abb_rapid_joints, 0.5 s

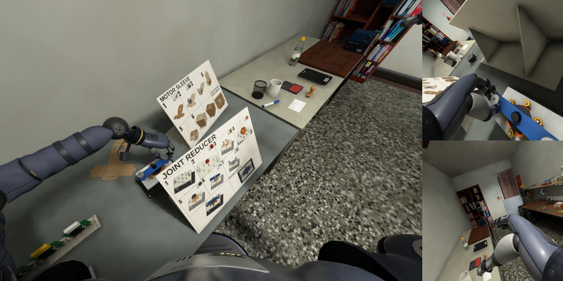R joints 45 87 -4 131 35 -93 120, 470 -467 584, 91 -5 -40, 8 -95 31, 96, tips 15 -12 123, 21 106 124, 4 106 125, -13 107 122, -28 104 102. L joints 54 54 -70 101 91 -54 -40, 487 174 101, 0 0 -100, -24 97 -1, 16, tips 17 -32 124, 24 -65 125, 5 -60 124, -9 -41 57, -21 -41 52. Torso joints 672. Base. Camera 126 -4 654, 62 -4 -79, -6 -100 0
T_ROB_R: MoveAbsJ [45.0,86.9,-4.4,131.4,35.3,-92.8,119.6], vmax, fine, tool0;
T_ROB_R: g_MoveTo 96.0;
T_ROB_R: Set_thumb [14.9,-12.0,123.1];
T_ROB_R: Set_index [21.1,105.7,124.2];
T_ROB_R: Set_middle [3.9,106.3,125.3];
T_ROB_R: Set_ring [-12.5,106.7,121.6];
T_ROB_R: Set_little [-28.2,104.4,102.2];
T_ROB_L: MoveAbsJ [54.0,54.2,-69.7,101.2,91.3,-53.9,-40.3], vmax, fine, tool0;
T_ROB_L: g_MoveTo 15.6;
T_ROB_L: Set_thumb [16.9,-31.6,124.0];
T_ROB_L: Set_index [23.9,-64.7,125.1];
T_ROB_L: Set_middle [5.4,-59.8,124.1];
T_ROB_L: Set_ring [-9.4,-41.3,57.4];
T_ROB_L: Set_little [-21.2,-40.5,52.0];
Set_torso [671.8];
Set_base [0.0,0.0,0.0];

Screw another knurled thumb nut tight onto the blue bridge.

T_ROB_R: MoveAbsJ [44.5,87.6,-4.1,131.4,35.6,-92.4,120.1], vmax, fine, tool0;
T_ROB_L: MoveAbsJ [54.7,52.2,-69.1,97.9,96.2,-58.6,-50.7], vmax, fine, tool0;
T_ROB_L: g_MoveTo 0.8;
T_ROB_L: Set_thumb [18.9,-66.6,108.0];
T_ROB_L: Set_index [21.0,-45.6,118.1];
T_ROB_L: Set_middle [5.3,-46.7,118.0];
T_ROB_L: Set_ring [-10.4,-42.1,55.7];
T_ROB_L: Set_little [-21.1,-41.1,51.5];
Set_base [-0.1,0.0,0.0];
